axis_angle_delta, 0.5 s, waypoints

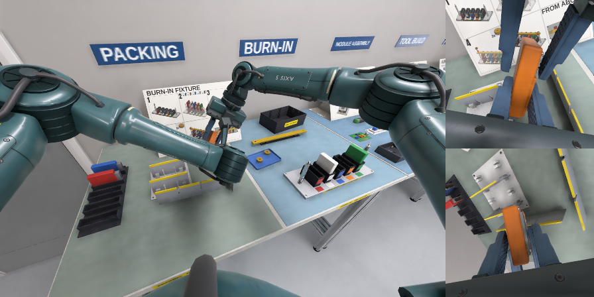R 541 -14 195, -8 49 -87, -2 -87 -49, 34. L 523 1 168, 86 23 -45, -2 -87 -48, 21. Base. Camera 115 -9 485, 78 -8 -62, -10 -100 0

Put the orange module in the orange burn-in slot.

right position: 0.0 0.0 0.0; gripper: 0.8
left position: 0.0 0.0 0.0; rotation: -0.98 -0.09 0.17 0.3; gripper: 0.8
